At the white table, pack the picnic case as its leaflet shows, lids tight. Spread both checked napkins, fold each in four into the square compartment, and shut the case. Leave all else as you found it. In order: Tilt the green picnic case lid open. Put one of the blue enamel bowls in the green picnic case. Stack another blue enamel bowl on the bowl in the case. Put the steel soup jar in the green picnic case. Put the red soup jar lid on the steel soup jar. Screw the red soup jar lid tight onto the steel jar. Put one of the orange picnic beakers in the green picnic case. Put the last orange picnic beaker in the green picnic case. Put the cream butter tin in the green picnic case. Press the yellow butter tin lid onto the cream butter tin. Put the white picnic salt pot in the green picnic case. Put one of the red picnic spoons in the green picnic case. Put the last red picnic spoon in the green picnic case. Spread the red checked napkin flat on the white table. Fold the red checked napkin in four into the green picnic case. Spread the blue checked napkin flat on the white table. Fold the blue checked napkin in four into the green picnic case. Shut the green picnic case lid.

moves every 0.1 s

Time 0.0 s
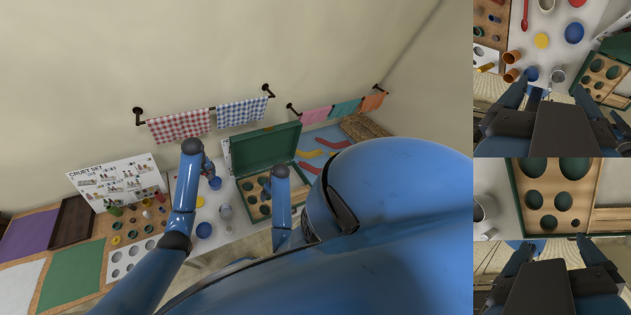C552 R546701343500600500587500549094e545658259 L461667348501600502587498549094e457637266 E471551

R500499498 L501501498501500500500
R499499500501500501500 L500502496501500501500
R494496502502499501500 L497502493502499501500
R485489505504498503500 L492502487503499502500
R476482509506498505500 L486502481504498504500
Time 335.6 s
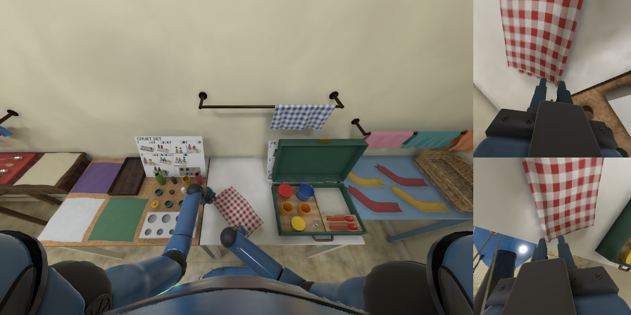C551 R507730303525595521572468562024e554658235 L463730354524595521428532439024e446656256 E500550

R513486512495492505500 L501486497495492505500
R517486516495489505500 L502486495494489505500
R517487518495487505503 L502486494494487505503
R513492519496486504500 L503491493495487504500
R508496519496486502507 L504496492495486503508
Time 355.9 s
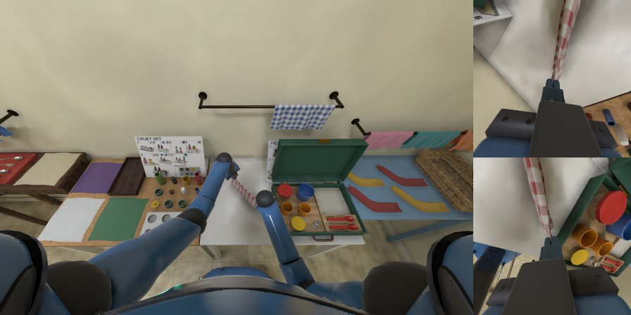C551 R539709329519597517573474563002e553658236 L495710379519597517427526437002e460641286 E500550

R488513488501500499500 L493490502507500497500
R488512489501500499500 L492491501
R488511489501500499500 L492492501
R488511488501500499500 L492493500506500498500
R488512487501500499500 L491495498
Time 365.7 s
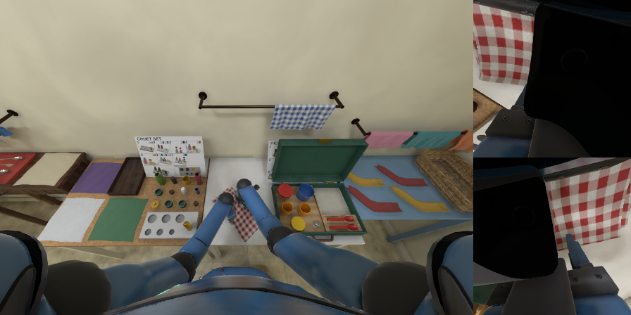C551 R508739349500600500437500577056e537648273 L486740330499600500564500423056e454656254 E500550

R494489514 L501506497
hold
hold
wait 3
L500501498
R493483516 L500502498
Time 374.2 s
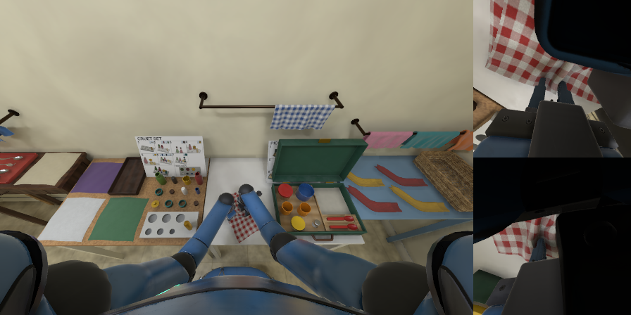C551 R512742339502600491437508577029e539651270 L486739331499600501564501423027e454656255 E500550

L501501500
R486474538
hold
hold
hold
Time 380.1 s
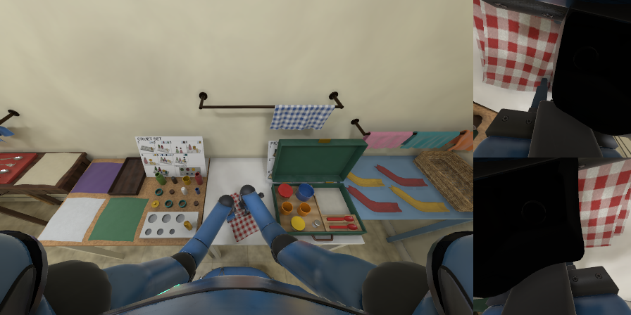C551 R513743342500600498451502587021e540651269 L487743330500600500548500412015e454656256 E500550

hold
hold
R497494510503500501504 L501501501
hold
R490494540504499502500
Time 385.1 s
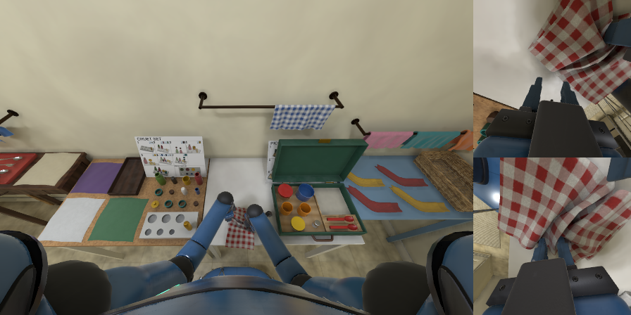C551 R519741316501600499454501589024e551658240 L486734329500600500535500406040e452656252 E500550

R493504494501502501500 L499491498500513500500
R495504495 L500494499500511500500
R498504497 L501496499500508500500
hold
R500502498
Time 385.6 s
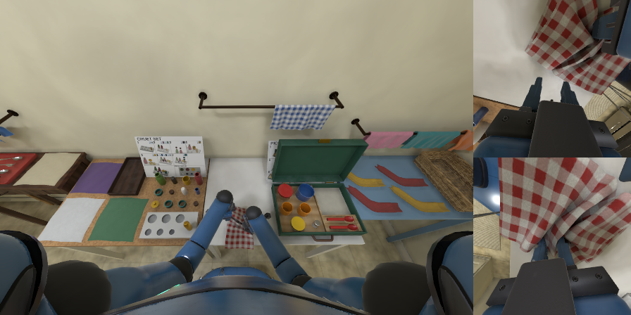C551 R518742315500600500455500589024e551658239 L485731329500600500518500402040e452656251 E500550

hold
hold
hold
hold
R499503497 L500502498
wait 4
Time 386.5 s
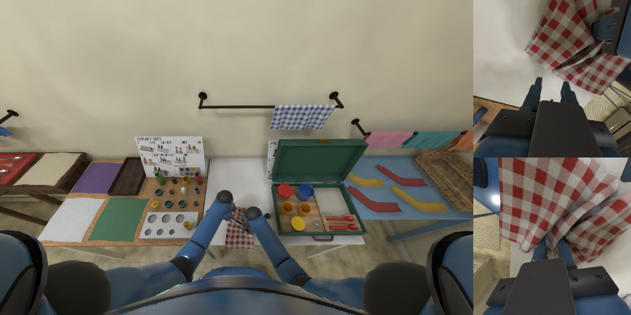C551 R517743314500600500455500589024e551658239 L485731329500600500519500402040e452656251 E500550

R500498498 L499500496500499500500
R500494498500500500503 L497498494500497500500
R499488498 L495496490501493500500
R499483498500500499508 L493494487501490500500
R499478499501498499500 L492493485500487501500
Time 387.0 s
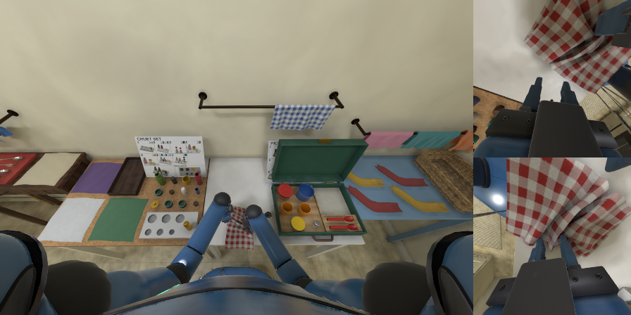C551 R517736314500600500455500589032e552658238 L483728325500600500531500405040e450657247 E500550

R500476501501496500508 L492494483500485501500
R500476504500495500500 L495497483500485500500
R499479507500494500500 L497499482500485500500
R497486510500491500500 L498499482500485500500
R495492512500487499500 L499500482500485500500
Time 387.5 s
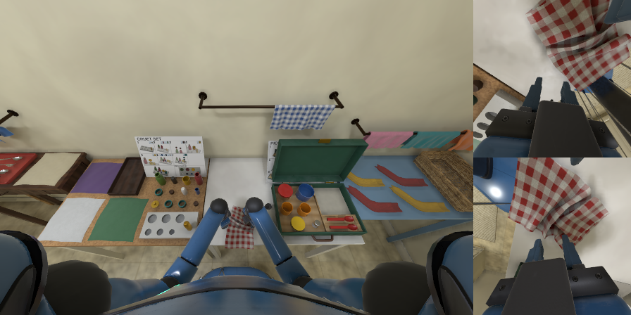C551 R517725318500600501445499584040e551658239 L480726317500600501555500416040e446658238 E500550

R493495513500486499500 L499500482500485500500
R491496514500486500500 L499500483500485500500
R488497516500487500500 L500500484500485500500
R487497517500487500500 L500501483500485500500
R486498516500486500500 L501501485500485500500
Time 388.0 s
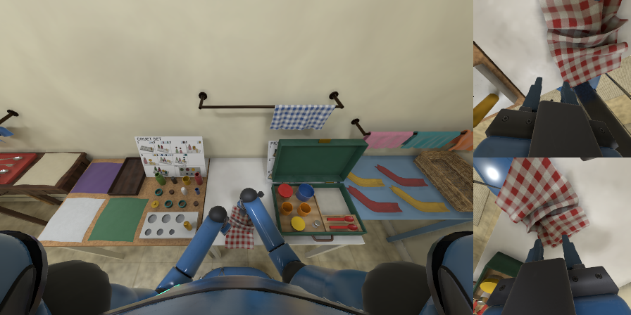C551 R511722329500600500423500564040e547657248 L479725308500600501579500438040e442658231 E500550

R486500515500486500500 L501502486500485500500
R484502513500487500500 L502501487500485500500
R483503512501487500500 L503501487499485500500
R482505510501487500500 L505501489500486500500
R482507509500489500500 L505501491500487500500
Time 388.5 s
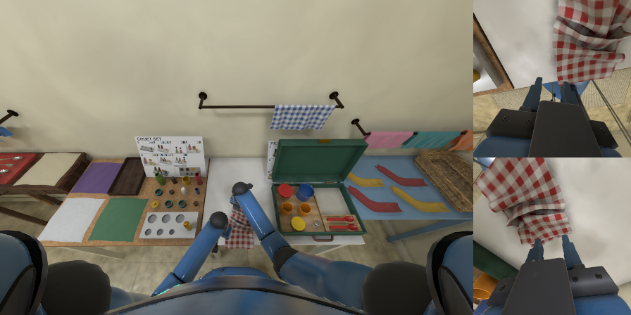C551 R502724337500600500410500543040e541654258 L481725302500600500593501463040e440657227 E500550

R485506507500491500500 L504502492500490500500
R488505504500493500500 L504502493500492500500
R492504501500495500500 L503501495500494500500
R495502500 L502501496500497500500
R498501499
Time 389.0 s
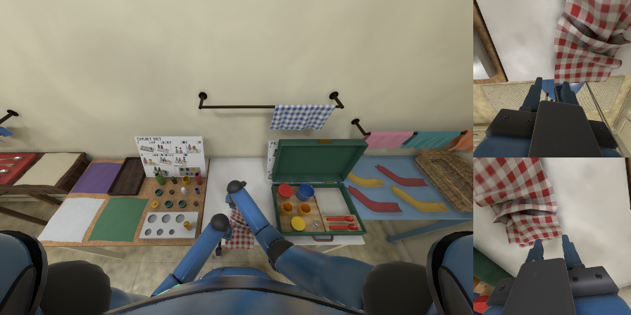C551 R497726339500600500406500534040e537652264 L482725300500600500597500474040e439657227 E500550

hold
L501501498
hold
R500500498500499500500
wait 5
L502501497
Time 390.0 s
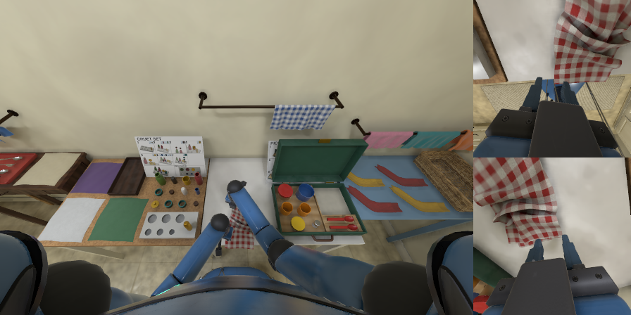C551 R497725339500600500406500533040e537652264 L482725300500600500597500474040e439657227 E500550

hold
hold
hold
R499502500 L501504497500498500500
R497504501501499500500 L502507496500496500500
R494507504501498500500 L503511495500493500500
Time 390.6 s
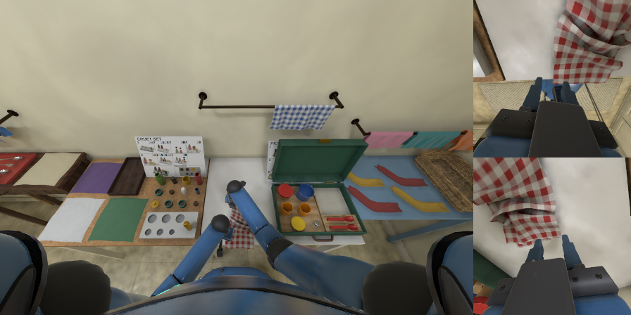C551 R496727340500600501405500532040e536652264 L483727300500600500598500478040e439657227 E500550

R492509506501497501497 L504514494500491500497
R491510507501497501500 L504516494500489500500
R492511507502497501500 L503517495500489500500
R494509507503497501500 L502517497500493500500
R495507506503498502500 L501517498500496500500
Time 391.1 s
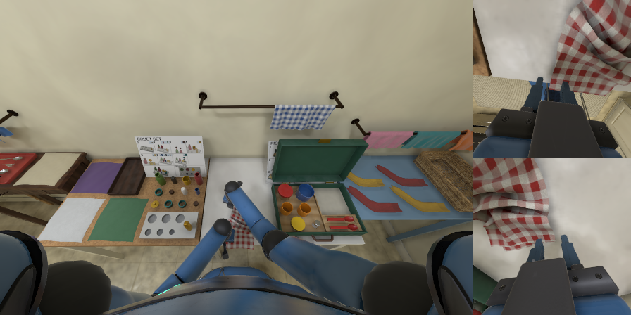C551 R493735343500600501404500527037e532649270 L484736298500600499600500495037e439657228 E500550

R494504507 L501516497
R494501509504500502500 L501513497
R493496510505500503500 L501510498
R492492511 L501508499
R491488513 L501506498
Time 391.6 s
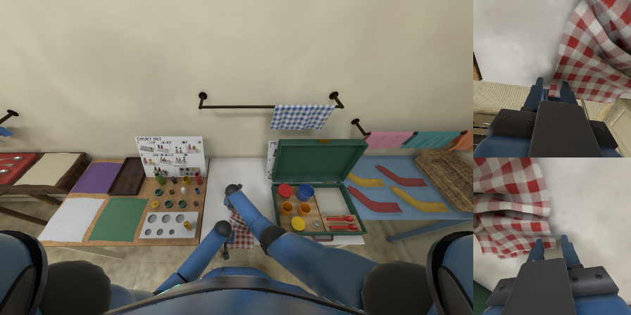C551 R493742343500600500404500527037e531647273 L484742298500600499600500496037e440658229 E500550

R491486514506500503500 L500504498
hold
hold
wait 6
R491481514
hold
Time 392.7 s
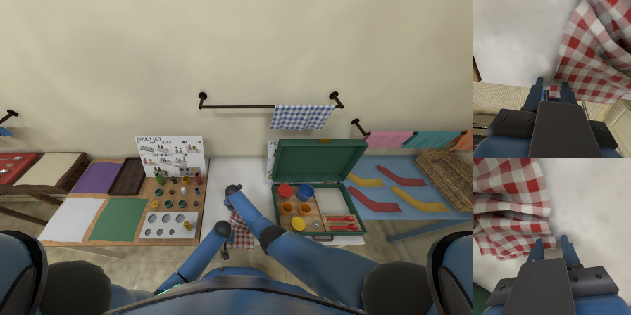C551 R494742343500600500404500527037e530647274 L484742298500600499600500496037e440658230 E500550

hold
hold
R490482514505500503494 L501501498501500500494
hold
hold
hold
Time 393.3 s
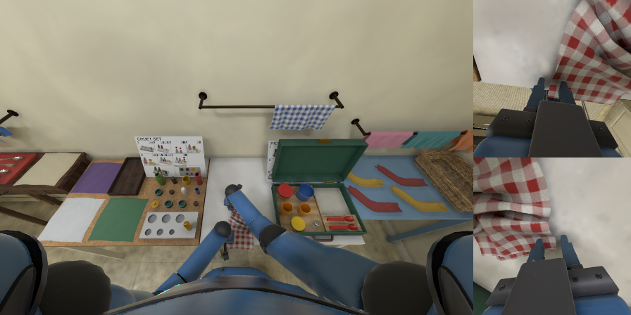C551 R493742343500600500404500527030e530646274 L484742298500600500600500496031e440658229 E500550

hold
hold
R491481515506500504495 L501501498500500500495
hold
R490482514506500503500
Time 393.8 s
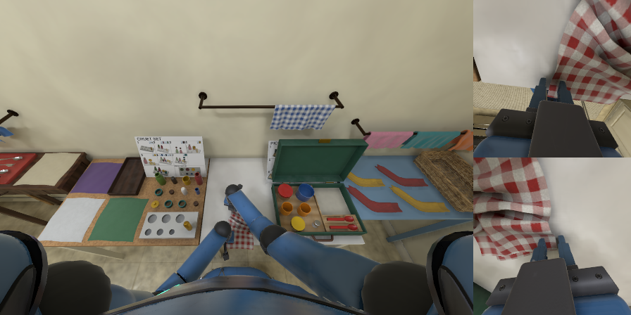C551 R494742343500600500404500527026e530647274 L484742298500600500600500496026e440658229 E500550

R490482514
R490481514506500503495 L501501498500500500495
hold
R491482514
hold
R491482514505500503495 L501501498500500500495
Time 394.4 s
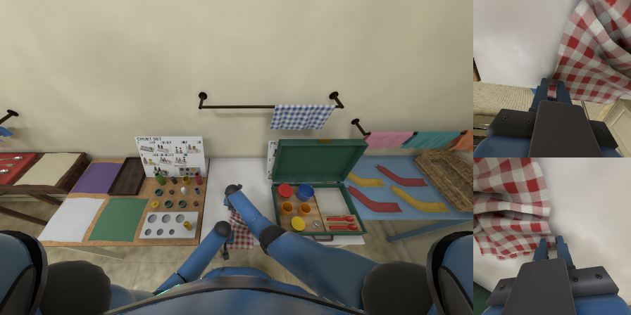C551 R493742343500600500404500527021e530647274 L484742298500600500600500496021e440658229 E500550

hold
hold
hold
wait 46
R490482514506500504494 L500501498500500501494
hold
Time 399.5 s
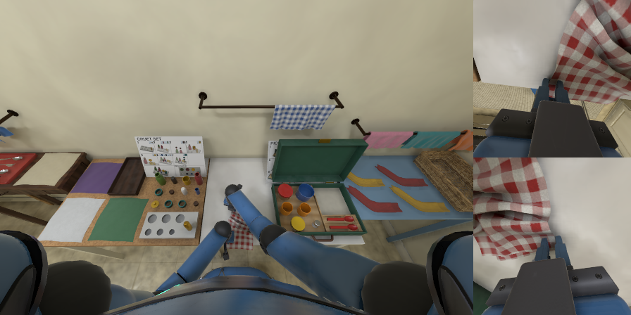C551 R493742343500600500404500527016e530647274 L484742298500600500600500496016e440658229 E500550

R491482514506500503500
hold
hold
hold
R491482514505500503497 L501501498500500500497
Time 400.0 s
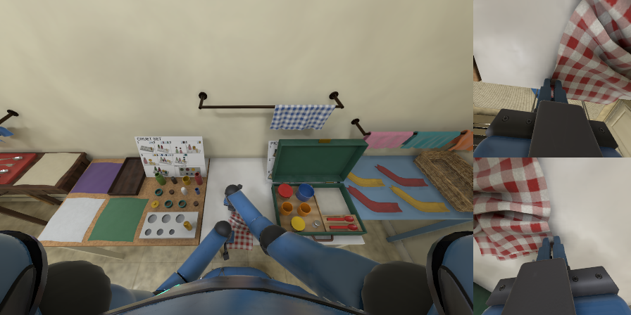C551 R493742343500600500404500527005e530647274 L484742298500600500600500496007e440658230 E500550

hold
R491482514506500503505
hold
R490482514506500504495
L501503497500500500490
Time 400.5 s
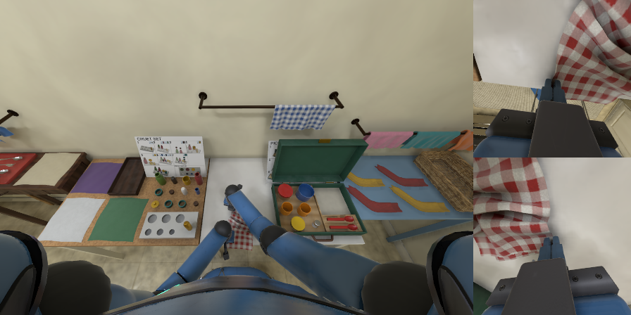C551 R493742343500600501404499527006e530647274 L484742298500600500600500496006e440658230 E500550

R491482514505500503500
hold
hold
hold
hold
hold
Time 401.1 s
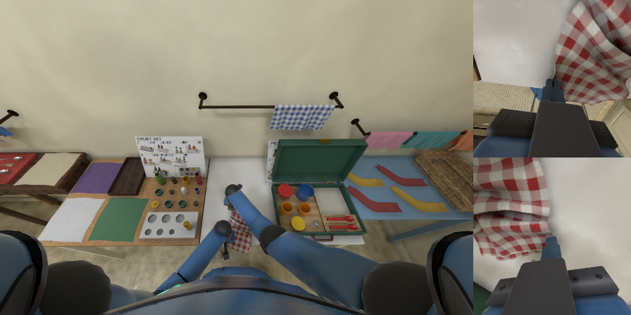C551 R493742343500600500404500527000e530647274 L484741299500600500600500496003e440658230 E500550

hold
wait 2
R491481513
R492479512505500503536
hold
R492482513
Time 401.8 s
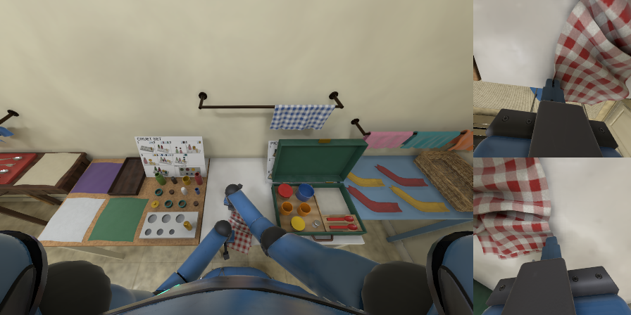C551 R493741343500600500404499527005e531647273 L484741299500600500600500496003e440658230 E500550

R492483510
R492486507504500502500
R492488508
R492488511
R492489512
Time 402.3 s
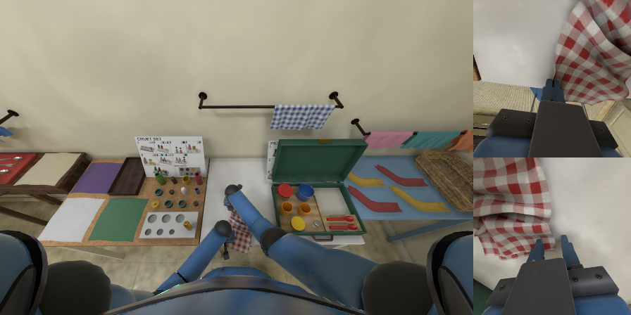C551 R493741342500600500404500527036e531648273 L484741299500600500600500496003e440658230 E500550

R492489512505500503500
R491487513
R491487513
hold
hold
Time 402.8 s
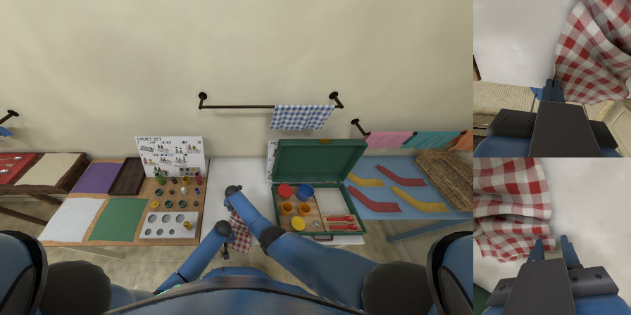C551 R493743342500600500404500527036e530647274 L484741299500600500600500496003e440658230 E500550

hold
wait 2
R490483514506500504496
hold
hold
R491483515505500503500
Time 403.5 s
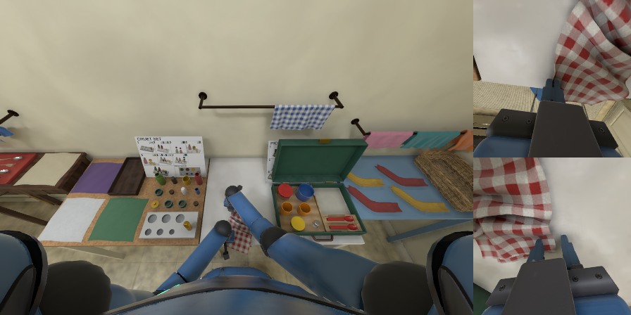C551 R493743342500600500404499527036e531647273 L484741299500600500600500496003e440658230 E500550

hold
hold
R491483513505500503495
hold
hold
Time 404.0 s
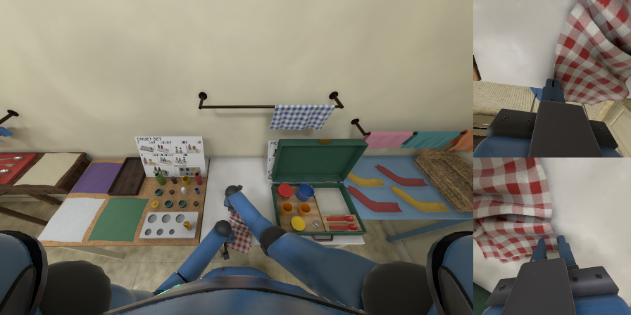C551 R493743342500600500404500527027e530647273 L484741299500600500600500496003e440658230 E500550

R490484514506500503496
hold
R491483513
R491483513505500503495
hold
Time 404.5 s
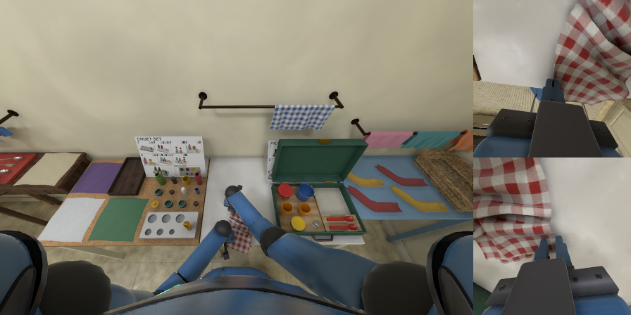C551 R493742342500600501404500527018e531647273 L484741299500600500600500496003e440658230 E500550

hold
hold
R492484513505499503495
hold
R491483513
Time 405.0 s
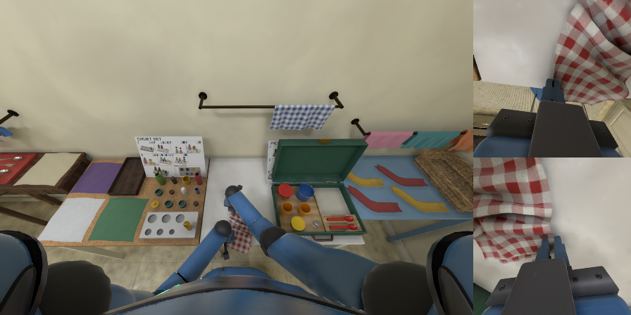C551 R493743342500600501404500527013e531647273 L484741299500600500600500496003e440658230 E500550

hold
hold
R491484513505500503497
R491484513505500503497
R492484513505500503497
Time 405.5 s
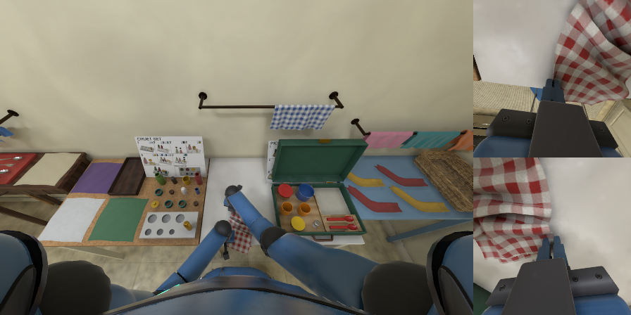C551 R493742342500600501404499527010e531647273 L484741299500600500600500496003e440658230 E500550

hold
R491484512505500503504
R491484513505500503497
hold
hold
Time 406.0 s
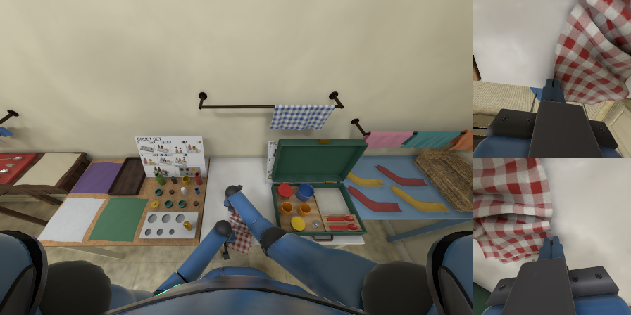C551 R493742342500600500404500527004e531647273 L484741299500600500600500496003e440658230 E500550

hold
hold
hold
hold
hold
hold
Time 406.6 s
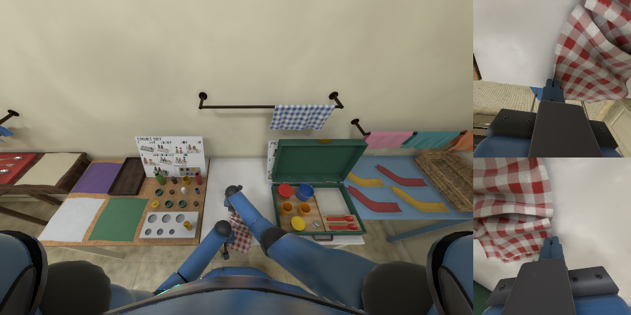C551 R494742342500600500404501527004e531648273 L484741299500600500600500496002e440658230 E500550

R492485512505500503500 L500500500500500500500
hold
hold
hold
hold
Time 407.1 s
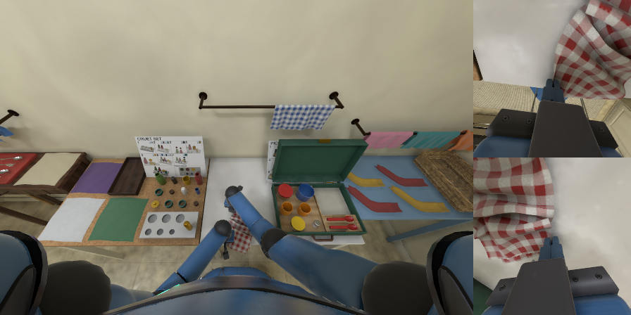C551 R495742340502600499404502527004e531648272 L484741299500600499600500496002e440658230 E500550

hold
R490484516 L501499498
R491482515 L500496498
R492478515 L500491499501502501500
R492474515505501505500 L500486500501505501500
R493472517 L499483502500508501500
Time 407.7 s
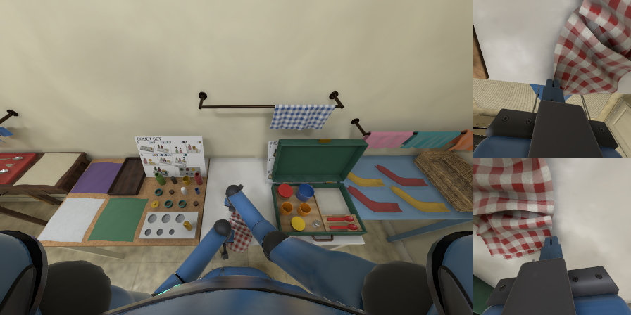C551 R494738341499600500404499527002e533649270 L484736299500600500600500492002e439657228 E500550

R496472517504502503500 L496482504500509502500
R497473518504503503500 L494482507500510502500
R497474520504503503500 L494483508500510502500
R498475522504503503500 L493484509501510502500
R498475522504502503500 L492485510501510502500
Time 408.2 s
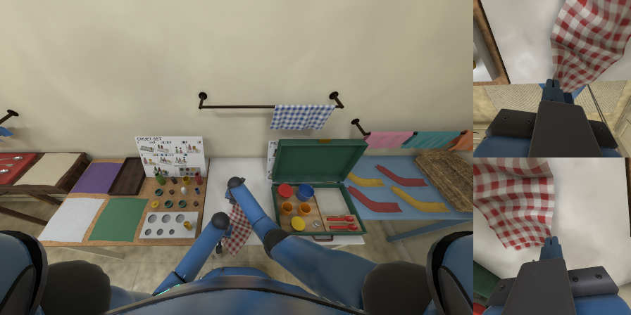C551 R495730348497600502405496531002e534649272 L481727303497600501597503476002e440658228 E500550

R498475522504502503500 L492485510501509502500
R497474523504503503500 L492484509501508502500
R497473523504503503500 L493484508500507502500
R496472523505502503500 L493484508501505502500
R495471521505503503500 L492484508501504502500
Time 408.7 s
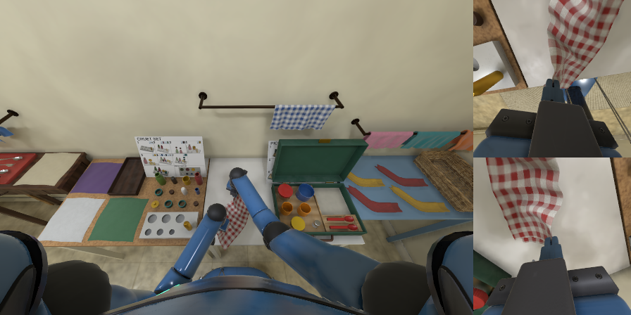C551 R496721357494600503407494536002e533646277 L476716310494600503592507460002e442658230 E500550

R495469520505504504500 L492484508501504503500
R495468520506504504500 L492483508501503503500
R495469519506504504500 L492483508501503502500
R495469518506503504500 L491485509501504502500
R496469518505503504500 L491486510502504503500
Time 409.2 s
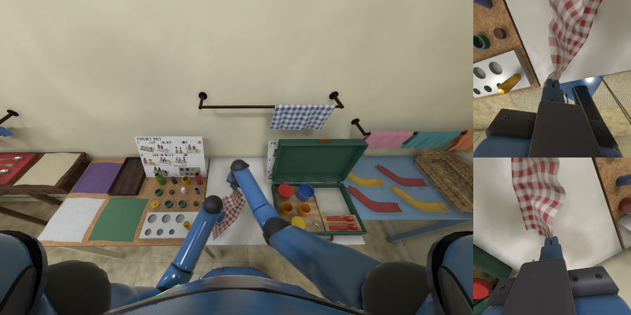C551 R496711363491599505410489543002e533645279 L470706315490599505588511454002e443658233 E500550

R496469518505504504500 L490487511502504503500
R495469519505504504500 L489488513501505503500
R495469520506504504500 L489492514501506503500
R496470522506505504500 L489495516502506503500
R495472524507506505500 L489497517503506503500
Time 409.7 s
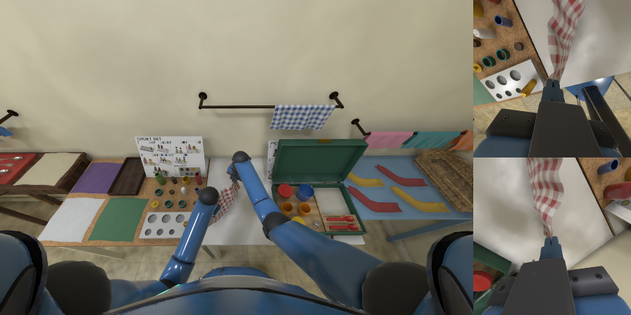C551 R495702370487599508415485550002e533642284 L464700324486599509583517446002e445658238 E500550

R495474526508506506500 L489498517503505503500
R494475526508507506500 L490499516502505503500
R493476525508507506500 L491500515502505503500
R493477523508506506500 L493500512502504502500
R494477521508505505500 L495500509501503502500
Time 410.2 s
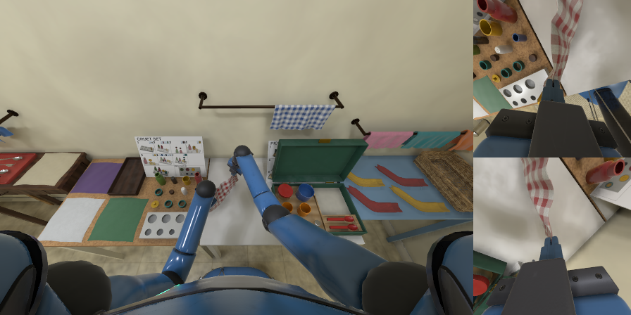C551 R494699380482597515423476559002e533639288 L459699333482597514576523439002e447658243 E500550

R495476518508503504500 L496501505
R495476515508502503500 L498501502501501501500
L500501500
hold
hold
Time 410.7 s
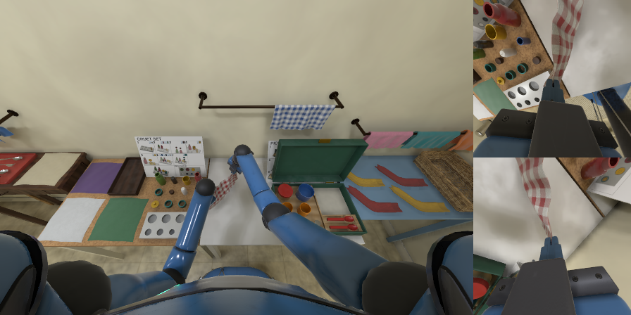C551 R494699382481597517426475562002e533638290 L457699336481597515575524438002e447658244 E500550

hold
hold
hold
hold
hold
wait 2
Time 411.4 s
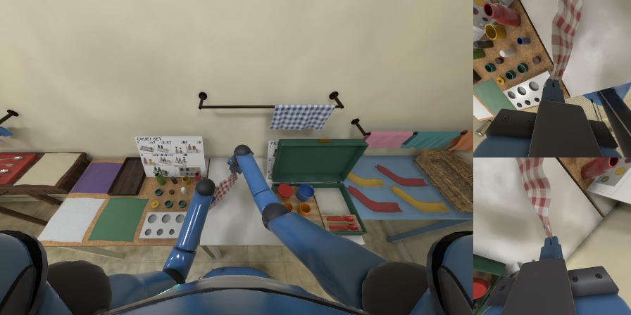C551 R494699382481597517425475562002e533638289 L457699336481597515575524438002e447658244 E500550

hold
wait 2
R495477512 L500503498
R497479511 L500505497
R499482510 L501510494
R501486509507499503500 L502514492
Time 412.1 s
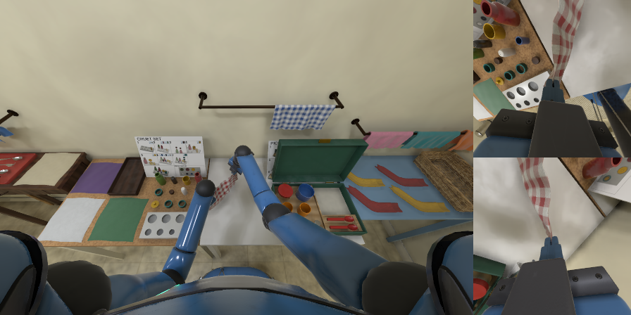C551 R495701382481597517425475562002e533638289 L457701335481597515575524438002e447658243 E500550

R504490507 L504516491
R505492506 L507516489501500500500
R506492505507500503500 L510515489
R507492503 L511515489
R507492502 L511515488501500501500
